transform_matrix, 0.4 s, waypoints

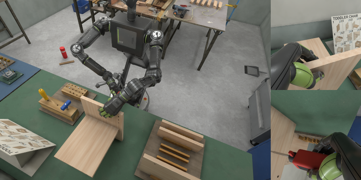R 505 137 932, 67 62 41, 6 51 -86, 36, tips 13 19 125, 20 69 125, 4 70 125, -12 71 122, -28 70 109. L 693 157 1088, 4 -61 -79, -100 2 -7, 11, tips 19 -34 124, 23 -60 125, 6 -60 125, -13 -59 121, -27 -58 110. Base. Camera 1030 462 1778, -60 -23 -77, -41 91 6
right matrix: 0.743 0.057 0.667 0.505 -0.595 0.512 0.620 0.137 -0.306 -0.857 0.414 0.932; gripper: 0.036; thumb: 0.013 0.019 0.125; index: 0.020 0.069 0.125; middle: 0.004 0.070 0.125; ring: -0.012 0.071 0.122; little: -0.028 0.070 0.109
left matrix: -0.058 -0.997 0.044 0.693 -0.789 0.019 -0.614 0.157 0.612 -0.070 -0.788 1.088; gripper: 0.011; thumb: 0.019 -0.034 0.124; index: 0.023 -0.060 0.125; middle: 0.006 -0.060 0.125; ring: -0.013 -0.059 0.121; little: -0.027 -0.058 0.110
base: 0.000 0.000 0.000

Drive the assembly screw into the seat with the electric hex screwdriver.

right matrix: 0.736 0.062 0.674 0.515 -0.600 0.521 0.607 0.135 -0.314 -0.851 0.421 0.934; gripper: 0.021; thumb: 0.021 0.059 0.111; index: 0.020 0.050 0.120; middle: 0.005 0.055 0.120; ring: -0.012 0.065 0.121; little: -0.028 0.067 0.108
left matrix: -0.018 -0.999 0.030 0.693 -0.792 -0.004 -0.610 0.157 0.610 -0.035 -0.792 1.065; gripper: 0.000; thumb: 0.023 -0.083 0.092; index: 0.019 -0.031 0.110; middle: 0.005 -0.045 0.118; ring: -0.012 -0.052 0.119; little: -0.026 -0.054 0.108
